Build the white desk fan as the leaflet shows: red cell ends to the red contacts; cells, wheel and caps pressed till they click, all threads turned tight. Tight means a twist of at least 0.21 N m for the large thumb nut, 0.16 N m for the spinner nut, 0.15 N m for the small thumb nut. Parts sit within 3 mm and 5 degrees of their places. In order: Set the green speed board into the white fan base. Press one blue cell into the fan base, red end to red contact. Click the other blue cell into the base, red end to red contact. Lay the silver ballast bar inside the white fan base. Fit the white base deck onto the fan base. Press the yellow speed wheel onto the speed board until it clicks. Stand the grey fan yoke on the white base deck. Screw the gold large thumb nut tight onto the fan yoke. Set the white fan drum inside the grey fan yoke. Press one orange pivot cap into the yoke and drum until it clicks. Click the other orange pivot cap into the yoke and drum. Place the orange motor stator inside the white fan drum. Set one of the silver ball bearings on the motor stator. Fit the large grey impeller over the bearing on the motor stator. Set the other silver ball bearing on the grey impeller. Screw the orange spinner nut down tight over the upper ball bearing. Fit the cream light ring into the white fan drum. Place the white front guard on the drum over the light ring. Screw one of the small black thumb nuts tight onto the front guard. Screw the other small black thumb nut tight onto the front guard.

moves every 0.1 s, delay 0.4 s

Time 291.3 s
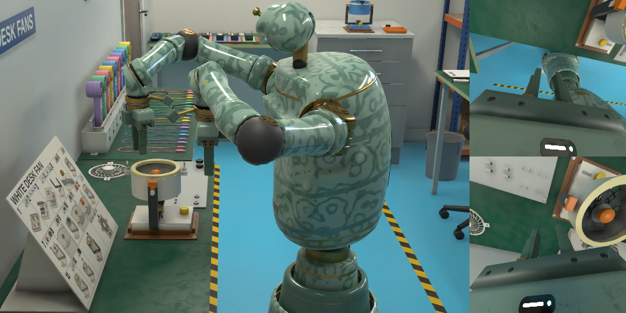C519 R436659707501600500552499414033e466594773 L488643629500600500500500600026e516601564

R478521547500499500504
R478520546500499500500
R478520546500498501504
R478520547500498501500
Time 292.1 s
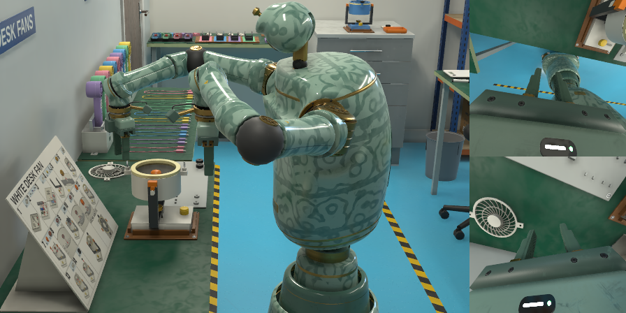C519 R416677747500600499556499417048e472610791 L488643629500600500500500600026e516601564

R479518542500498501500
R484513531
R489508520
R494503509
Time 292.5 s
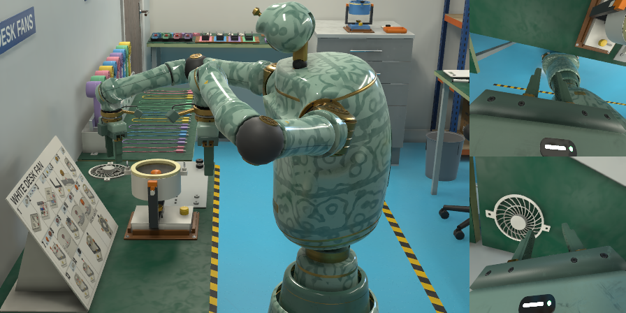C519 R407686766501600499558499418055e473616792 L488643629500600500500500600026e516601564

R498501502
hold
hold
hold
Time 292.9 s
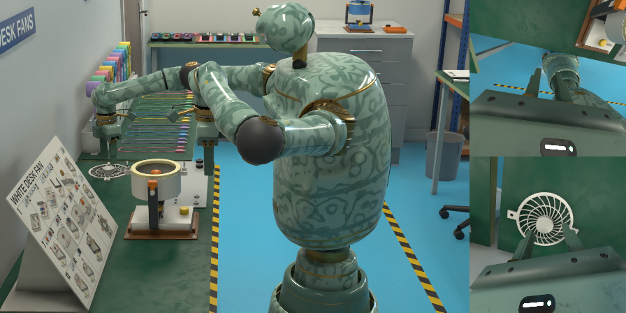C519 R400693781500600499559499419055e470622787 L488643629500600500500500600026e516601564

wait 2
R501504500
R500509500499499500500
R500513499
R500515499
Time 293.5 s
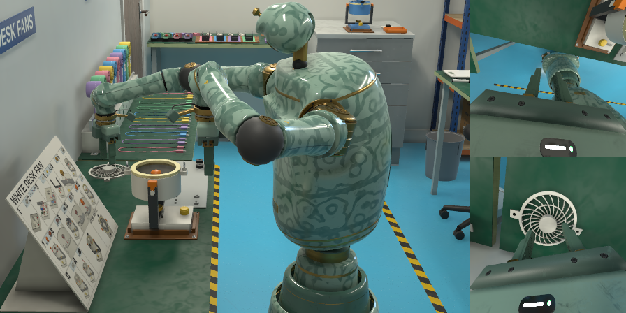C519 R399693781500600500559500419055e470622787 L488643629500600500500500600026e515601564

R501513500
R501510500
R500505500
hold
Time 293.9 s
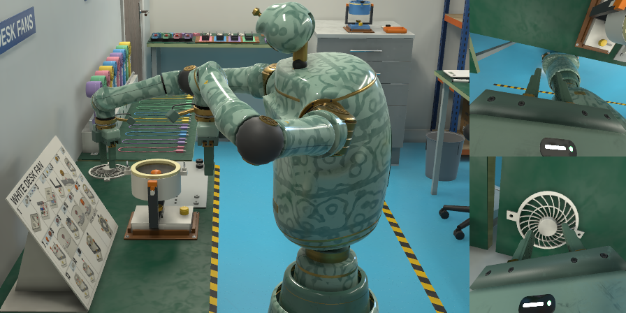C519 R399697781500600499560499420055e469624786 L488643629500600500500500600026e516601564

hold
R501499500500500500460
R501499501500500500460
R501500500500500500462
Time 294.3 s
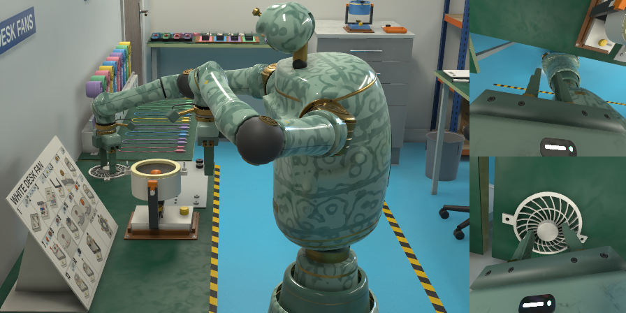C519 R399701781500600499560499420055e469627784 L488643629500600500500500600026e516601564

hold
hold
hold
hold
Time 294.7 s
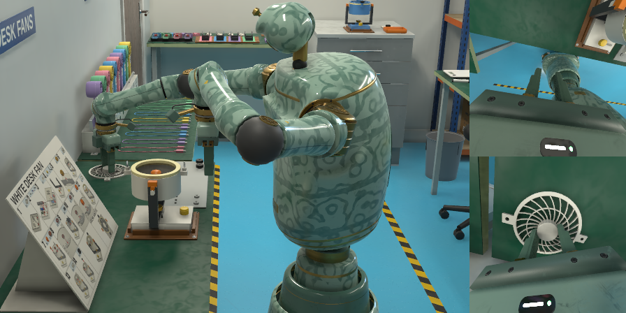C519 R399701781500600499560499420037e469627784 L488643629500600500500500600026e516601564

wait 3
R500495500
R500487500
R501474499
R503464496500498500500
R509463485500493500500e507477514
R515467471500488500500e509477515
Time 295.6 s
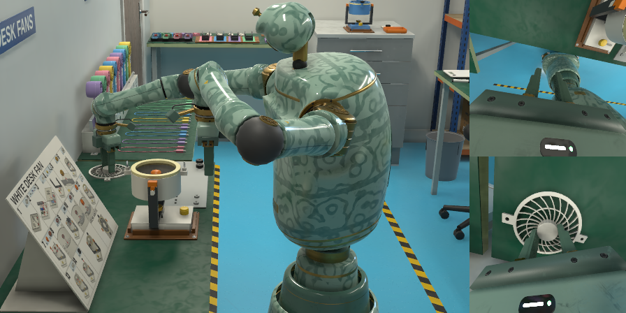C519 R399701781500600499560499420037e469626784 L488643629500600500500500600026e516601564

R520473461500485500500
R523477456500483499500
R523479454500481499500
R523479453500481499500
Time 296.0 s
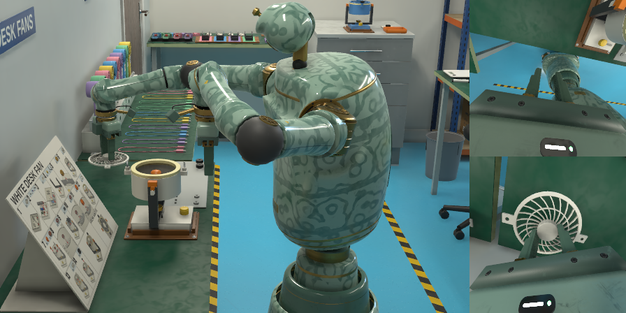C519 R400688778499600499563500423037e471619789 L488643629500600500500500600026e516601564

R524479453500481499500
R524479452500481499500
R524479452500481499500
R523478452500481500500e492486486
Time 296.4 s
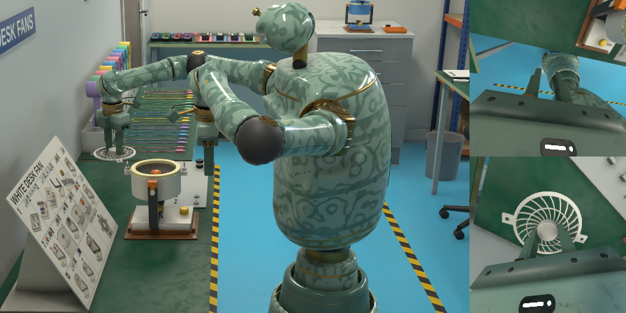C519 R409677761499600499580500440037e474613793 L488643629500600500500500600026e516601564

R523479453499481500500e491484483
R524479453499481499500e491486482
R524479453500481499500
R523479454500482500500
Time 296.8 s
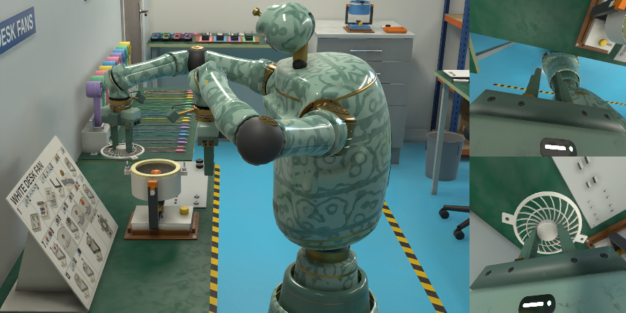C519 R418670744500600500592500460037e472608791 L488643629500600500500500600026e515601564

R523479453499482500500
R524479453499481500500
R524479454500481500500
R524479454500481500500
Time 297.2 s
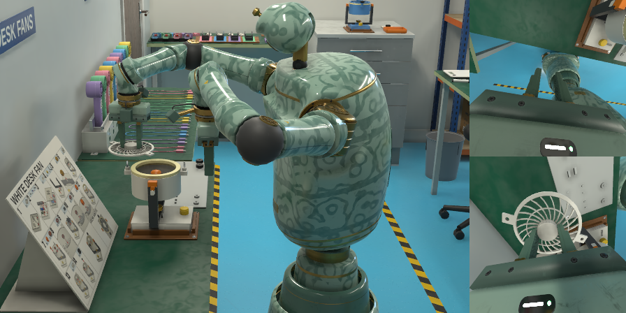C519 R429660722500600500600499491037e468602783 L488643629500600500500500600026e515601564

R523479454500482499500
R523481455499482499500
R521492459499484500500
R518504465500486500500
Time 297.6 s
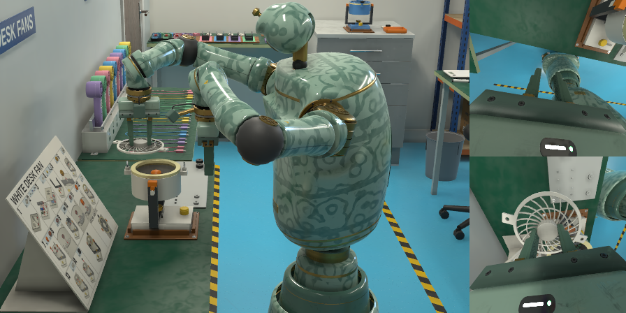C519 R439651702500600499598500518037e464597770 L488643629500600500500500600026e515601564

R511514479500491500500
R504516492
R501511500
hold
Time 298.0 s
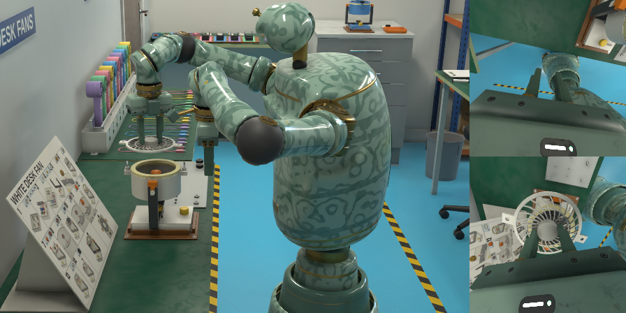C519 R449644683501600499590499543037e462592755 L488643629500600500500500600026e515601564

R501500500
hold
hold
hold
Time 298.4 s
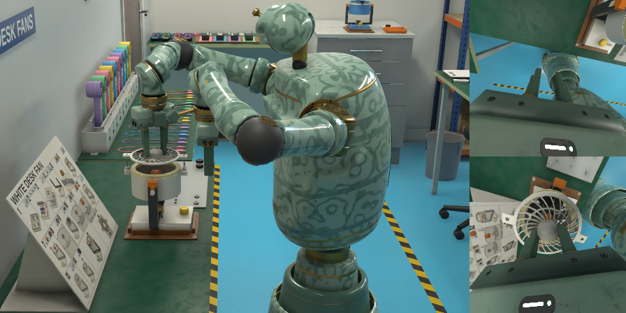C519 R452650678501600499586499550037e461596750 L488643629500600500500500600026e515601564

hold
hold
hold
R500499501
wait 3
R501503501
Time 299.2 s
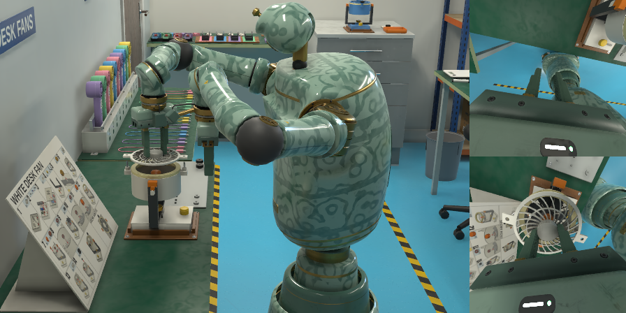C519 R452650678501600499587499550037e461596750 L488643629500600500500500600026e515601564

R501507501
R501508501
R501506500
R501506500
R500506500
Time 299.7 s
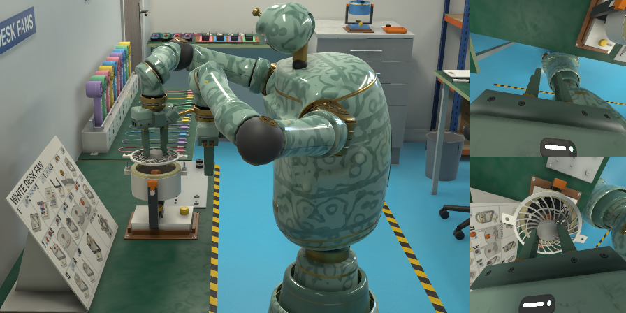C519 R452650678501600499587499550037e461596750 L488643629500600500500500600026e515601564

hold
hold
R501499500499500500500
hold
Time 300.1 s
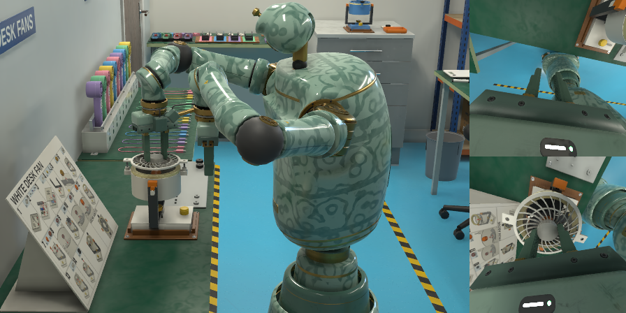C519 R452654678501600499587499550037e460598750 L488643629500600500500500600026e515601564

hold
R500503500
R500506500
R501506501
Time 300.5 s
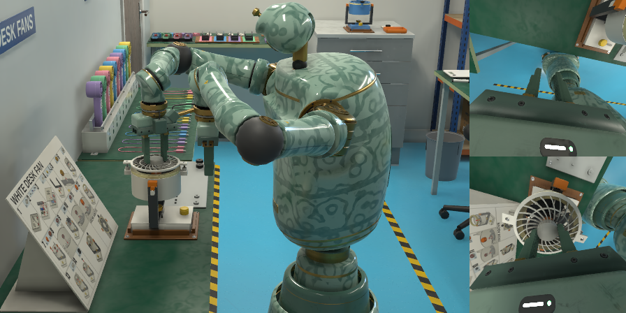C519 R452655678501600499587500550037e460599751 L488643629500600500500500600026e515601564

R501505501
hold
hold
hold
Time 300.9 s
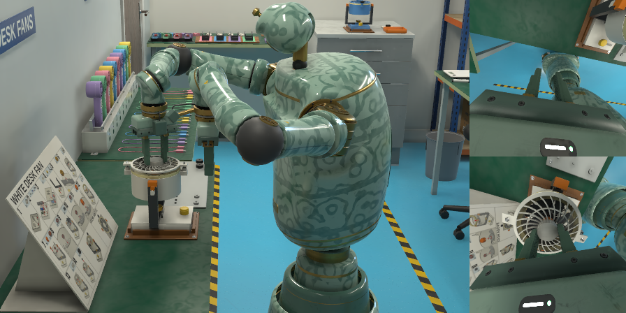C519 R452656678501600498587500550037e460600751 L488643629500600500500500600026e515601564

R500501500500500500515
hold
hold
hold
hold
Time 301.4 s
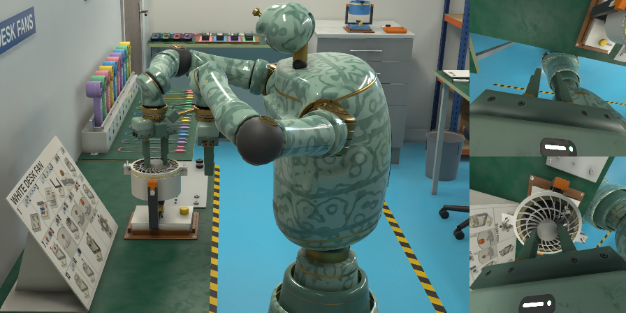C519 R452657678501600498586500550037e460601751 L488643629500600500500500600026e515601564

hold
R501492500
R501484502
R503478511500499500500
R506479522500498500497
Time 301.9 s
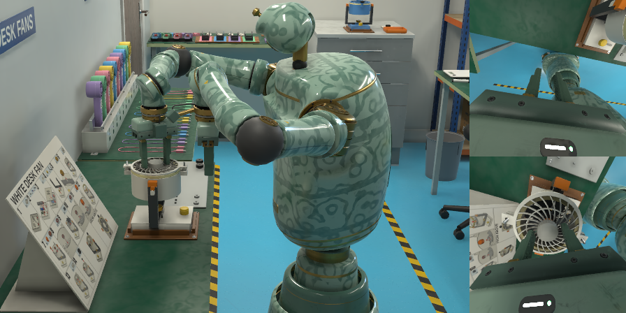C519 R452658678501600498586500550052e460601751 L488643629500600500500500600026e515601564

R508493535500498500500
R509509544501497500500
R510519548501497500500
R511520549500497499500
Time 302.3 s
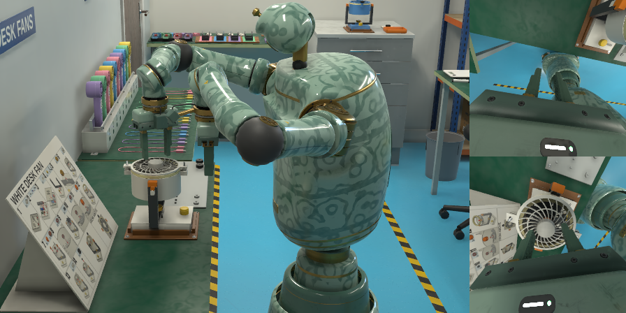C519 R452652680501600498586500551052e460598753 L488643629500600500500500600026e515601564

R511520549500497499500
R511520549501496500497
R511520548501496500500
R511520549501497500500
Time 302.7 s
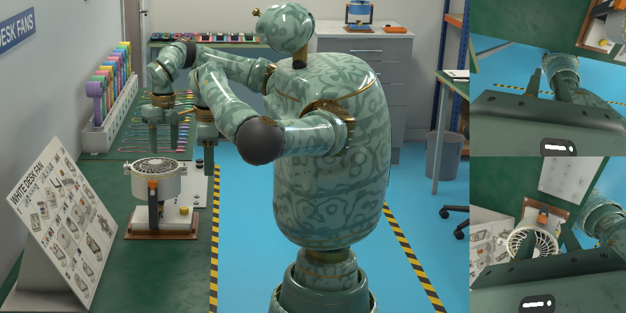C519 R456654697501600498584500554049e463599769 L488643629500600500500500600026e516601564

R511520549501497500500
R510520548501497500500
R510520548501497500500
R511520549500497500496
